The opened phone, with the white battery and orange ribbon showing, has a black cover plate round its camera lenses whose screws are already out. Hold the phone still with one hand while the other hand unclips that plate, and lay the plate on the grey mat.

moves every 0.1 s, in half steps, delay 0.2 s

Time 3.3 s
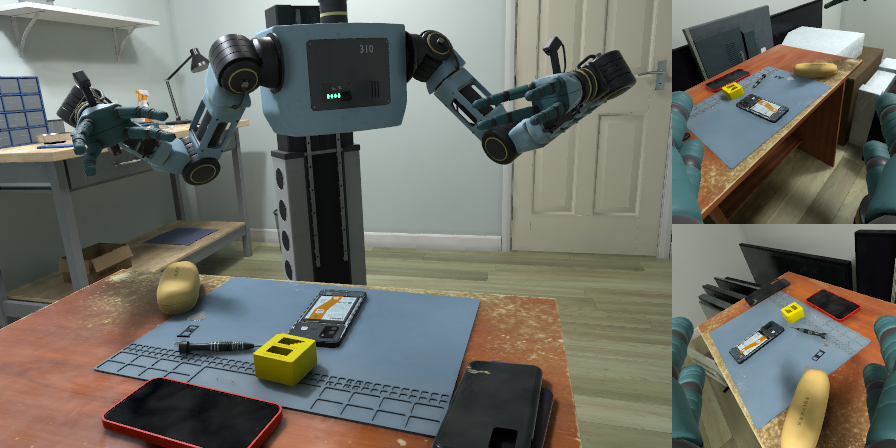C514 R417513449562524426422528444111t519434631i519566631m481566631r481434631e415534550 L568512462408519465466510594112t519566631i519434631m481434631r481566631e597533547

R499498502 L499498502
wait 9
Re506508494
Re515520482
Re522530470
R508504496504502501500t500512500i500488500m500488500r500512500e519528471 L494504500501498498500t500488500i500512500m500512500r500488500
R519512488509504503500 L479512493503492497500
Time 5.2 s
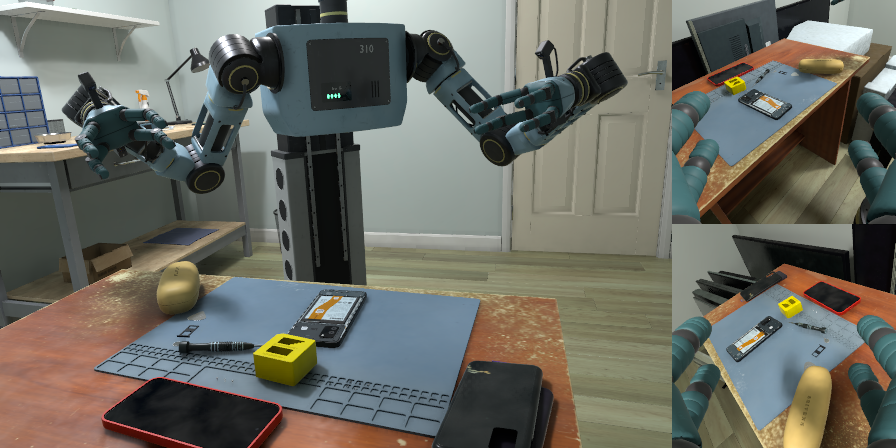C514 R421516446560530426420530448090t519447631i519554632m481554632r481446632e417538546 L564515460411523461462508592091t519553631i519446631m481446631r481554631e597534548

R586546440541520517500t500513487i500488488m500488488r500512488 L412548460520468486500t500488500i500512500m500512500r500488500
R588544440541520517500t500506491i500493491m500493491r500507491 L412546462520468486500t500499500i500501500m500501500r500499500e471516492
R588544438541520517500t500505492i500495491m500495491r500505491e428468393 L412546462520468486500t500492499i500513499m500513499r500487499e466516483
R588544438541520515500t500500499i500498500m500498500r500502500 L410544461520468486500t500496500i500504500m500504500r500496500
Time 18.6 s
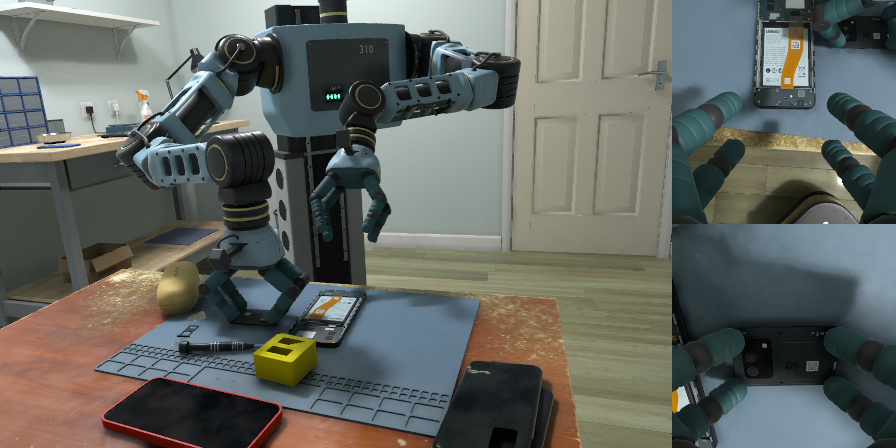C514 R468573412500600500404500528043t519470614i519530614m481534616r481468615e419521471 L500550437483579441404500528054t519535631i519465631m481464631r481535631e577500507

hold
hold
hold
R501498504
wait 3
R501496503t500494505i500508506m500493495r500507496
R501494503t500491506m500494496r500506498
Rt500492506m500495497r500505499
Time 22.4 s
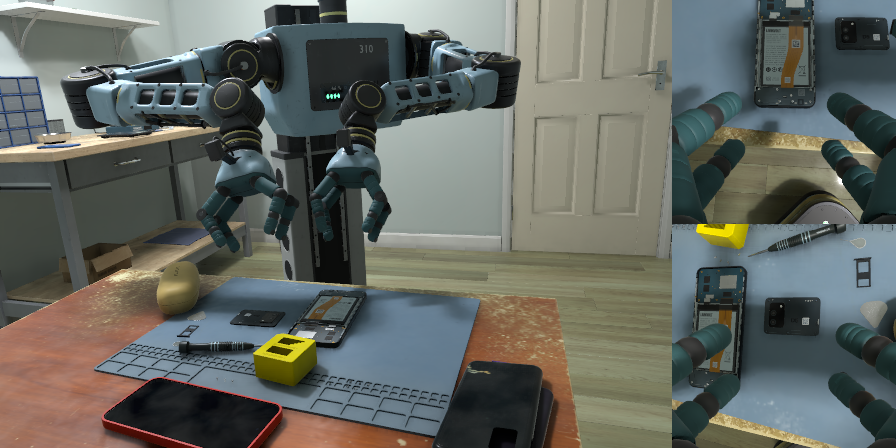C514 R466549423509584446405523521060t519462620i519538620m481538620r481462620e392495485 L501550437483579441404500528054t519535631i519465631m481464631r481535631e577500507

hold
hold
hold
hold
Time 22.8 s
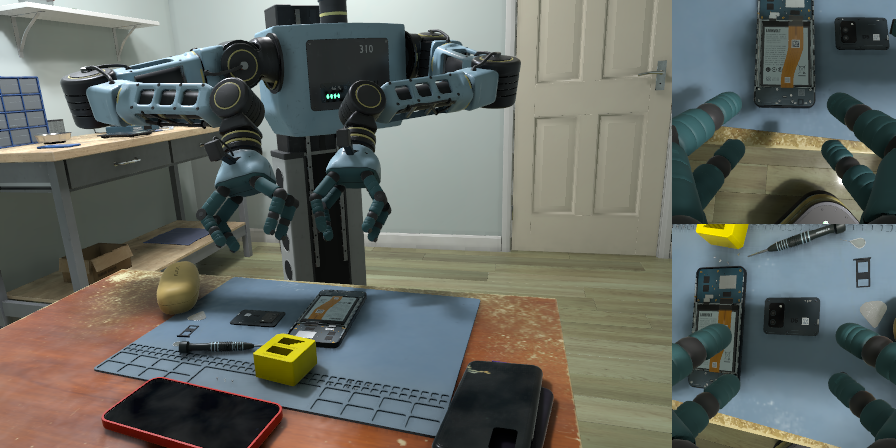C514 R466549423509584447405523521060t519462620i519538620m481538620r481462620e392495485 L500550437483579441404500528054t519535631i519465631m481464631r481535631e577500507

hold
hold
hold
hold
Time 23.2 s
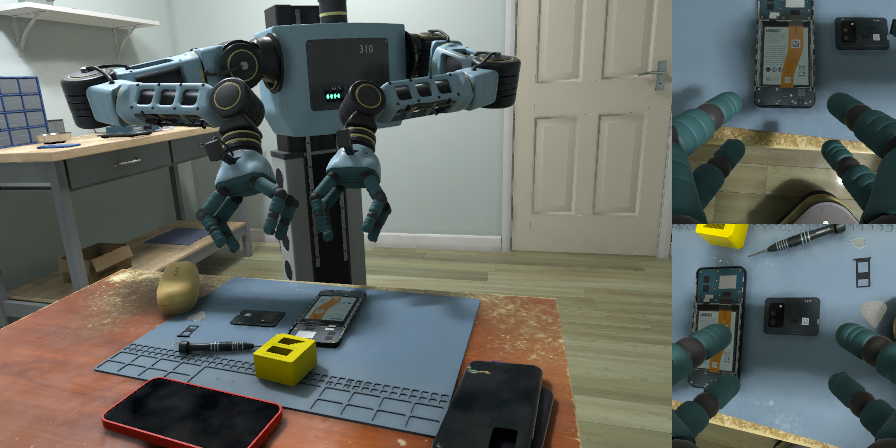C514 R466549423509584447405523521060t519462620i519538620m481538620r481462620e392495485 L500550437483579441404500528054t519535631i519465631m481464631r481535631e577500507

done
